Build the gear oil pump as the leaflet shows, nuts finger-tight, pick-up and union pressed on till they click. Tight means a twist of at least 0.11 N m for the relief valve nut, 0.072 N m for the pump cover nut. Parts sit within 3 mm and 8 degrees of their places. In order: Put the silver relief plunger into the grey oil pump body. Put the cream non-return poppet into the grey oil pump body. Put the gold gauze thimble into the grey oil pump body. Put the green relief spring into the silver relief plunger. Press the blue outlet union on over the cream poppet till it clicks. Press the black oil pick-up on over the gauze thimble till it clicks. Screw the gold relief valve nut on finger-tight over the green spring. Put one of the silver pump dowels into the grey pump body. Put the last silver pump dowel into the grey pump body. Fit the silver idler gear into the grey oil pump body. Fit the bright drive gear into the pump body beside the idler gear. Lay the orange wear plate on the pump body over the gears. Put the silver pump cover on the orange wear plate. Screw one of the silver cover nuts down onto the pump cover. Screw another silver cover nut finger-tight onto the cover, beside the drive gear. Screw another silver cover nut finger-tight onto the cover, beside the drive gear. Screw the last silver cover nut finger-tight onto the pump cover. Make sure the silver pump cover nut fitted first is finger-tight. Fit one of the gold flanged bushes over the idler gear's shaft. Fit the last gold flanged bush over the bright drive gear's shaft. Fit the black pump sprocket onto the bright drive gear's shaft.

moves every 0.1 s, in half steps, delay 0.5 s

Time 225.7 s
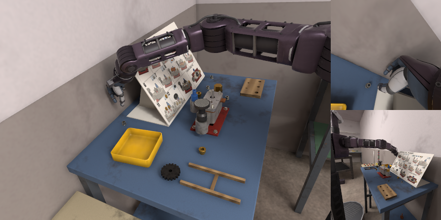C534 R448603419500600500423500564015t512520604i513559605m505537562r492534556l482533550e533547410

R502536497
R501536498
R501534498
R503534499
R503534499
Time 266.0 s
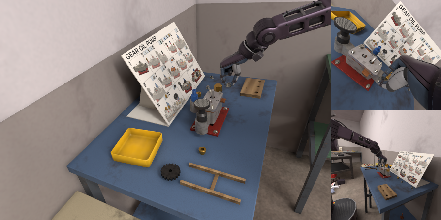C534 R545596427501600500406501534003t513527604i513548605m505538553r491535547l482535543e630532402

hold
hold
R501500498497500501500
R501502498496500502500
R501506498
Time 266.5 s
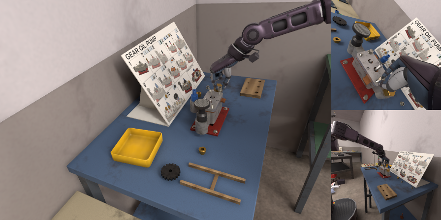C534 R539599426500600500400500509003t513527604i513548605m505538553r491535547l482535543e620533403

R501508498
R499510497499500502500
R499510497
Rt500510497r500501499
R501502496
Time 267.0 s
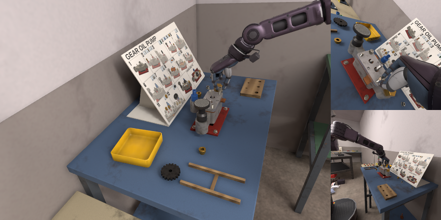C534 R539599426499600498400499509003t513527604i513548605m505538553r491535547l482535543e620533403

hold
hold
R501500498501526498500
R504500498501552498500
R502500497500566500500
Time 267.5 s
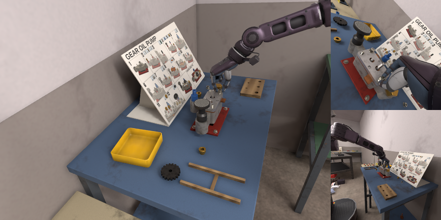C534 R539602426498600498400499509003t513527604i513548606m505538553r491536547l482535543e620535403

R502500497500568500500
R501500498500568500500
R501500498502564501500
R501498498502542501500
hold
hold
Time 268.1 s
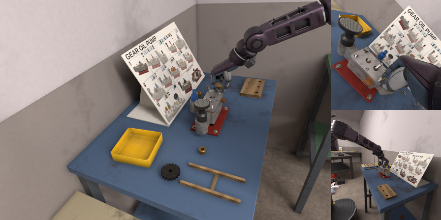C534 R539602426499600498407499536003t512528604i513549606m505538553r491536547l482535543e621532403

Rt502508498
hold
hold
hold
hold
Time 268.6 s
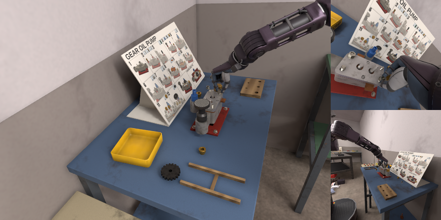C534 R539602426498600500429499571003t512528604i513549606m505538553r491536547l482535543e619532403

R501498498501500498500t501507498i501493498
R499498494501500496500t500502499i500498499
R487500484t500499500i500501500
R482500473t500497500i500503500
R503498478
R534498496t500499500i499504500m500499502r500499502l500499502
R538498523t500501500m500498504r500499503l501498503
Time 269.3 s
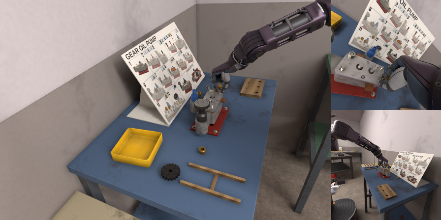C534 R539602426498600500429499571003t513527604i513549606m505538553r491536547l482535543e619532403

R522500543m500500503l500498504
R491502535i499494498m500500502
R461498505i500497499m500500502r500500502l500500502
R459498471m500500502l501500502
R480498453m500500502
